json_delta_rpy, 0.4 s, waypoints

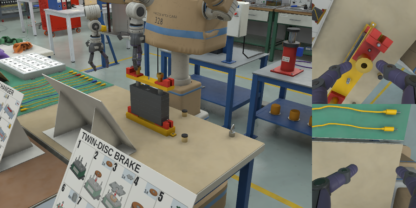R 303 -348 946, 0 0 -100, -100 0 0, 64, tips 0 -19 146, 0 62 147. L 389 86 1072, 0 0 -100, -82 -57 0, 40, tips 0 28 146, 0 -28 147. Base. Camera 1327 1154 1510, -64 -65 -40, -71 70 -1

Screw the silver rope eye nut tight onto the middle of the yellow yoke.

{"right": {"position": {"x": 0.0, "y": -0.3, "z": 0.0}, "thumb": {"thumb_x": 0.0, "thumb_y": -0.3, "thumb_z": -0.8}, "index": {"index_x": 0.0, "index_y": -0.1, "index_z": 0.1}}, "left": {"position": {"x": -13.2, "y": 28.3, "z": 37.4}, "rotation": {"roll": 0.0, "pitch": -0.1, "yaw": 9.7}, "thumb": {"thumb_x": 0.0, "thumb_y": -0.2, "thumb_z": 0.0}, "index": {"index_x": 0.0, "index_y": -0.8, "index_z": -0.1}}, "base": {"forward": -0.1, "left": 0.1, "turn_left": 0.0}}
